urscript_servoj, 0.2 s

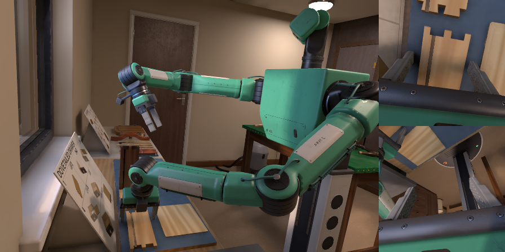R joints 91 28 -88 73 119 -102 73, 620 -129 324, -45 22 -87, -42 -91 -1, 92. L joints 55 12 -64 61 -113 74 -51, 686 4 31, 0 -34 -94, -100 2 0, 94. Torso joints 703. Base. Camera 805 760 506, -33 -92 -19, -94 32 9
servoj([1.5914, 0.4896, -1.5398, 1.2763, 2.0740, -1.7726, 1.2802]) # right
rq_move(41) # right
servoj([0.9596, 0.2007, -1.1224, 1.0601, -1.9663, 1.2848, -0.8965]) # left
rq_move(37) # left
set_torso([0.703])
set_base([0.000, 0.000, 0.0000])

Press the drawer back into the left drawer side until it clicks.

servoj([0.9605, 0.1998, -1.1222, 1.0567, -1.9652, 1.2855, -0.8985]) # left
rq_move(130) # left
set_base([0.000, 0.000, 0.0001])
